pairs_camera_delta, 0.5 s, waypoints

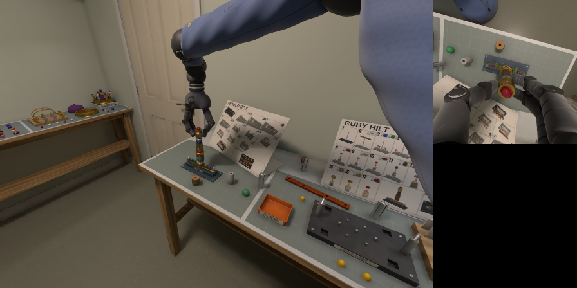R -75 -53 742, 0 89 46, -91 -19 37, 25, tips 0 -24 176, 15 24 178, -15 25 178. Base. Head 2 28. Camera 1365, 0 -88 -47

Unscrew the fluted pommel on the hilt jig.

position x=+0 y=-4 z=+3 rotation rx=+0.1 ry=-56.8 rz=-29.6 grip=-15 thumb thumb_x=+0 thumb_y=+27 thumb_z=-12 index index_x=+0 index_y=-22 index_z=-8 middle middle_x=+0 middle_y=-21 middle_z=-7 | base forward=+0 left=+0 turn_left=+0.0
